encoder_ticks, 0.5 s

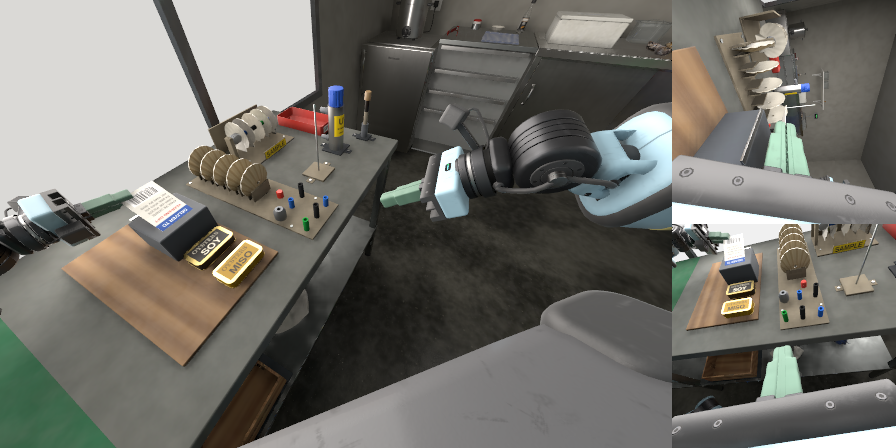R joints 121 78 -83 136 -96 43 12, 466 -203 956, 51 60 -62, 77 -64 0, 0. L joints 81 48 -40 69 -41 51 -12, 688 294 906, 53 -84 -9, -26 -27 93, 0. Torso joints 327. Base. Camera 214 -24 1225, 63 -20 -75, -30 -95 0
3424,2940,1104,3600,958,2537,2184,0,2965,2591,1593,2829,1579,2629,1915,0,327,0,0,2048

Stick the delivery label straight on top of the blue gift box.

3423,2940,1103,3599,958,2536,2183,0,3023,2660,1522,3016,1543,2484,2074,0,328,0,0,2048
